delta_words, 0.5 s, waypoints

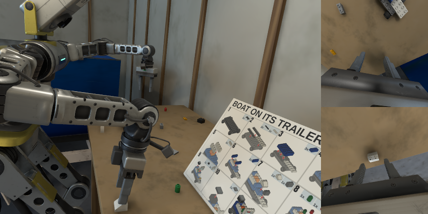R -66 367 494, -18 98 -5, 25 0 -97, 54. L -62 257 1251, 0 100 0, -91 0 42, 54. Base. Camera 419, 2 27 96, 100 -9 0

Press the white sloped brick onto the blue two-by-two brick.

R right 2 down 32 away 2 ccw 1 L right 0 tipaway 0 B500500500
